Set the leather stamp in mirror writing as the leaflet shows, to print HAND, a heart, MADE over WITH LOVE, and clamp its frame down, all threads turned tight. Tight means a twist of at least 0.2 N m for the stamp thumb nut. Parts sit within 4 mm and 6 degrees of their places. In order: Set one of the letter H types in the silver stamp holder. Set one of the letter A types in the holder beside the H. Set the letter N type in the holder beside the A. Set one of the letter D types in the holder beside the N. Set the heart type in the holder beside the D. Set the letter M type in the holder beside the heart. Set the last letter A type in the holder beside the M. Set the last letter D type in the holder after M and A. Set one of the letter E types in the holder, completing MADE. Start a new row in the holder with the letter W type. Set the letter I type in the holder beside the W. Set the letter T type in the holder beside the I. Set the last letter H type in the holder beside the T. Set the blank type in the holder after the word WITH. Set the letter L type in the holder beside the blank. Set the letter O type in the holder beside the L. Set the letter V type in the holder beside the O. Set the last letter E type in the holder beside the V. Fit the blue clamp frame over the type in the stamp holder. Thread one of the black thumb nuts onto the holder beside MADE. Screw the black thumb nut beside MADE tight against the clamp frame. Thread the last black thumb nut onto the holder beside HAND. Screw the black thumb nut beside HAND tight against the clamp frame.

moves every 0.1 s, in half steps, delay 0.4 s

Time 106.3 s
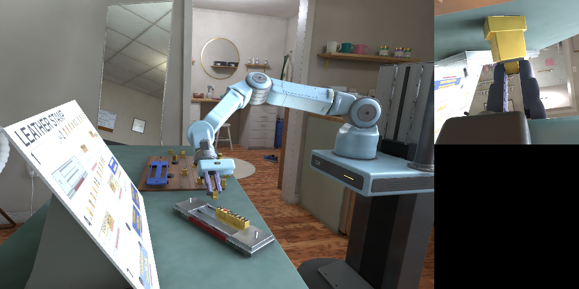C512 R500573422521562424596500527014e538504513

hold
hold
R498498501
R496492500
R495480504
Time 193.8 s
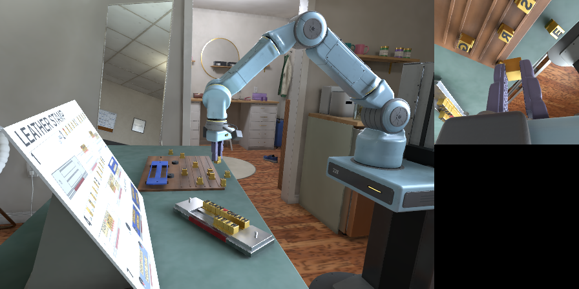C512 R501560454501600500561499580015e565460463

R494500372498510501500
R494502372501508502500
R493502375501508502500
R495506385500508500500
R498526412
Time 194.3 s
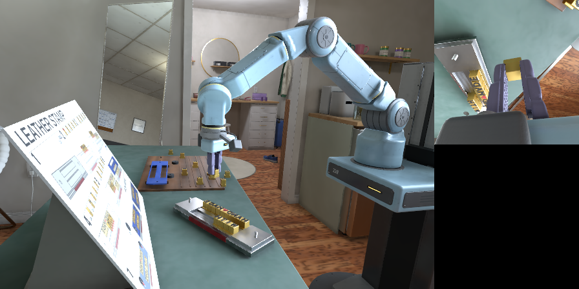C512 R499560419501600500567500574015e566471443

R497546447498502501500
R497544477
R499530492
R499514498
hold
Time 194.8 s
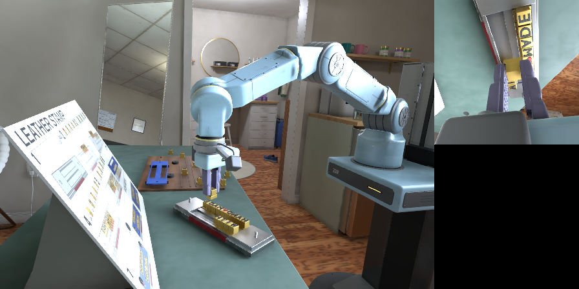C512 R498564390501600501572499570015e565490428

R501500502
hold
hold
R505508496
R508514494
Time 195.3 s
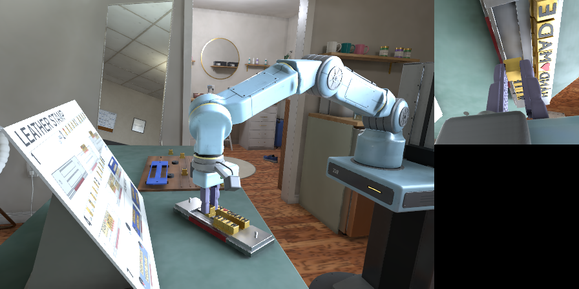C512 R498569388500600500572500570015e565493428

R507516495503502501500
R502514499
R501512497500500500500
R501510497
R503506497
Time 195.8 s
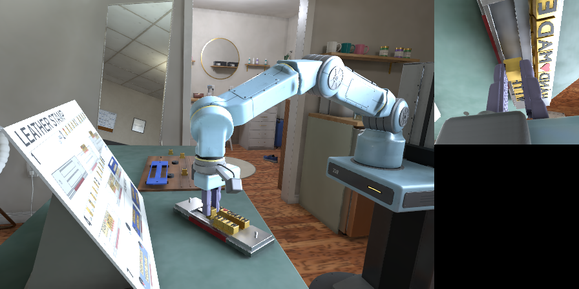C512 R499571387500600500572500570015e565493427

R505502496
hold
hold
hold
R499502498500500500510
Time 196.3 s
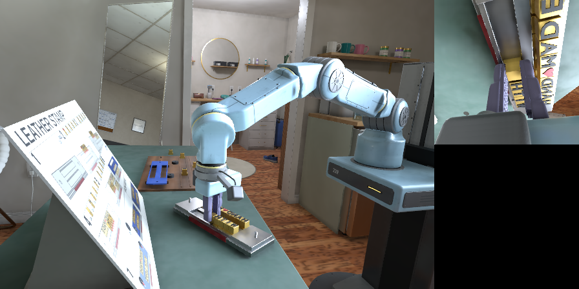C512 R500573387500600500572500569015e566494426

R499502498500500500506
hold
hold
R498496501
R498492501
R498484501
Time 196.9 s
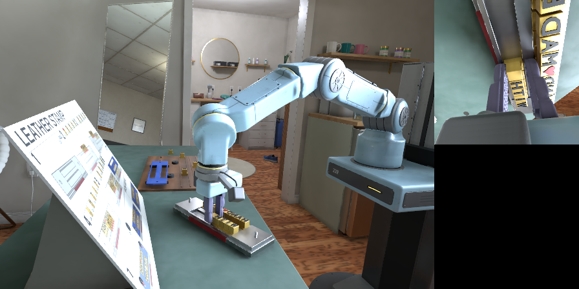C512 R500574386500600500572500569021e566494426

R498476501
R498468501
R500460500
R500460500
R500470500
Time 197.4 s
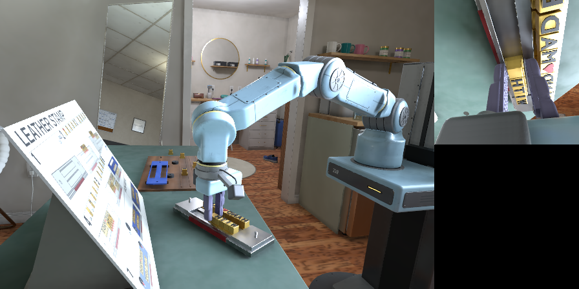C512 R500571386500600500572500569021e566493426

R500484500
hold
hold
hold
B500496500
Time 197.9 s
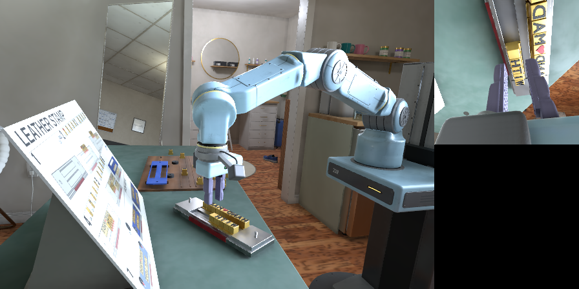C512 R500562386500600500572500569021e567489427

B500485500
B500471500
B500458499
B500449499
B500444499
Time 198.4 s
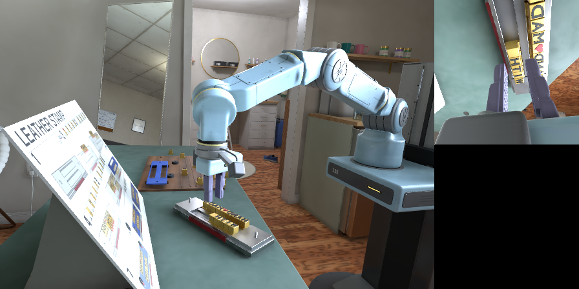C512 R499562388500600500572500569021e566489429

B501444499
B501449500
B500459500
B500471500
B500486500
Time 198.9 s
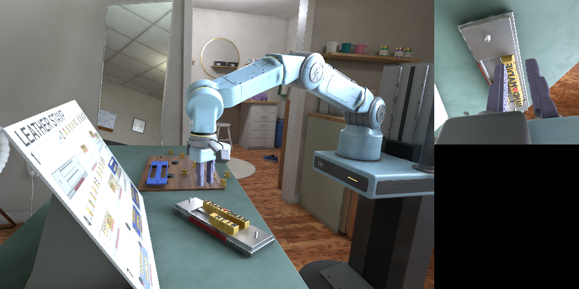C512 R492562415500600500572500569021e559488456

hold
hold
hold
hold
hold
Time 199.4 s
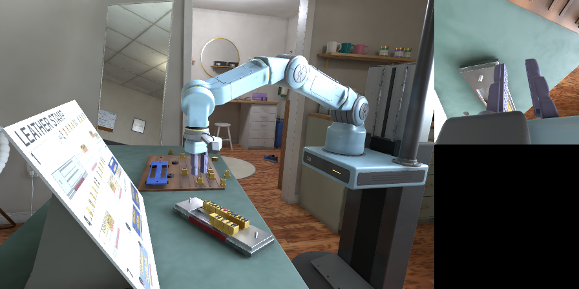C512 R489562428500600500572500569021e556488469

R495500515500490500500
R491500534500478500500
R482500566502462499500
R476500591501446497500
R469500607501434497500
R469500611502432499500
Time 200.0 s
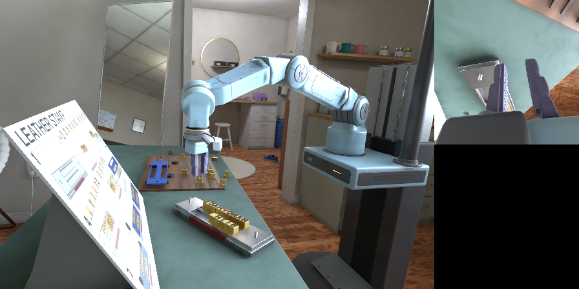C512 R488562430500600500569500573021e555487470

R469500611502430499500
R470498613504430498500
R468498614504432498500
R468500614502432499505
R467502612503430501500
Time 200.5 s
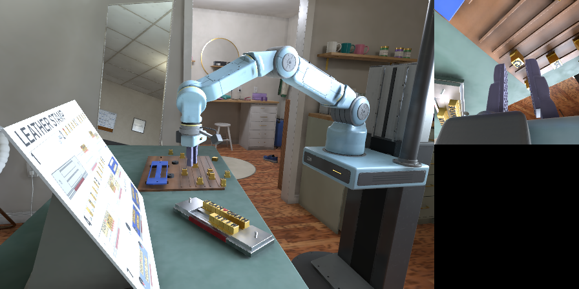C512 R481562456500600502521498598021e549479488

R468500614503430501500
R468498609501430502500
R467500612501430502500
R467500612501432502500
R466500610501432502500
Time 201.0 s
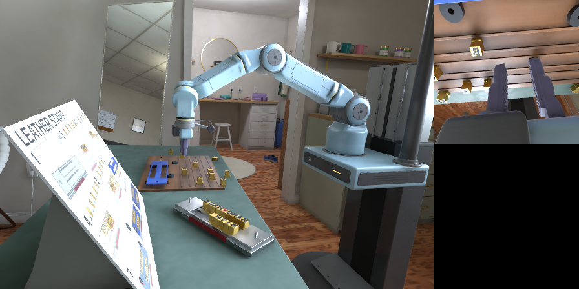C512 R472562487498600504457495590026e544477508

R467500612501430502500
R467500612501430502500
R468500609501432502500
R471506599499436503500
R477524579499450503500
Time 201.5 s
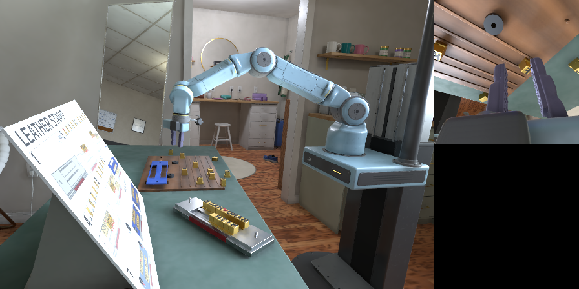C512 R463562518494600503411493545026e541480530

R484540555501466502500
R491540525500482500500
R497528508
R500514500
hold
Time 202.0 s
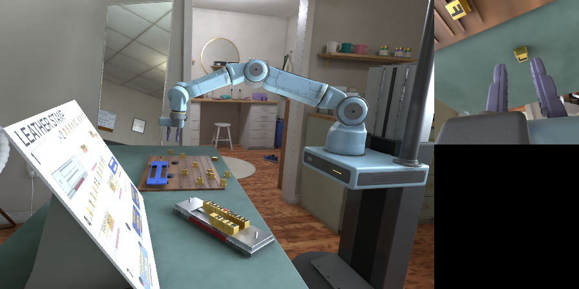C512 R456565544491600499401491492026e538492545

hold
hold
hold
hold
R499500498
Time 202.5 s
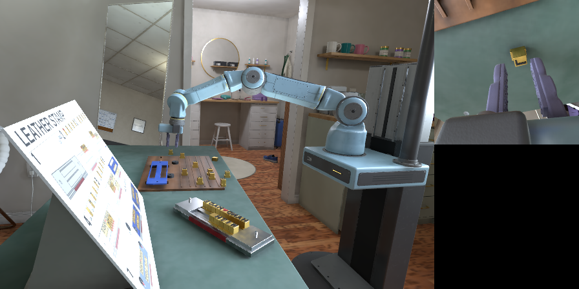C512 R455570545491600499401491487026e538495545

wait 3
R496508502500498500500
R492518501500496500500
R490524502
R492522501500498500500
R494520501
R496514500
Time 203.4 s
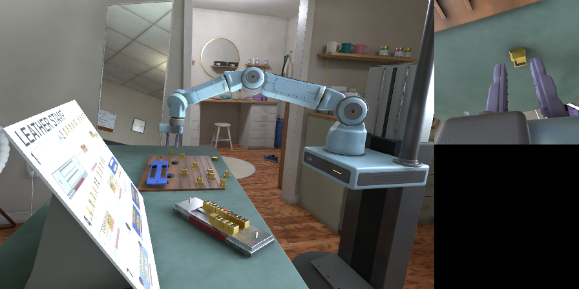C512 R455571545491600498401491486026e537498545

R497508499
hold
hold
R500500500501500502474
hold
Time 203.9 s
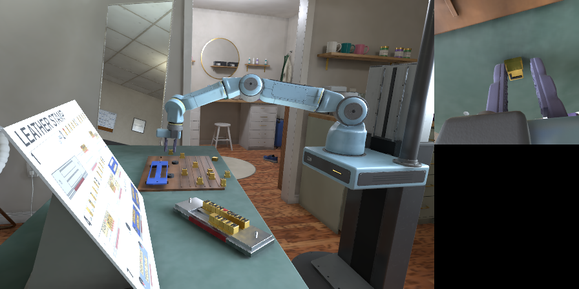C512 R453577546492600498402491484026e536503544

hold
hold
hold
hold
R501496502
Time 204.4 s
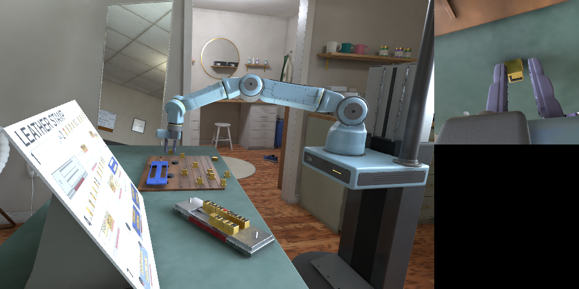C512 R453577545491600499402491484016e536503544

R501480502
R500460500
R499440498
R500430500
R500440500
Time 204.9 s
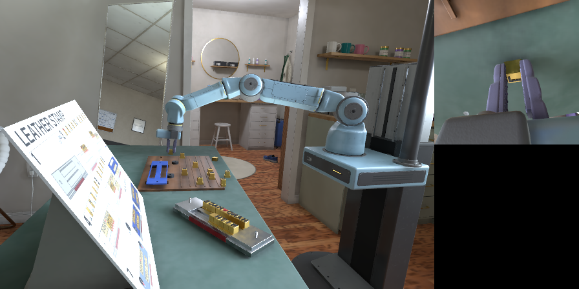C512 R453576546491600499402491484015e536502544

R500462500
R500486500
hold
hold
hold
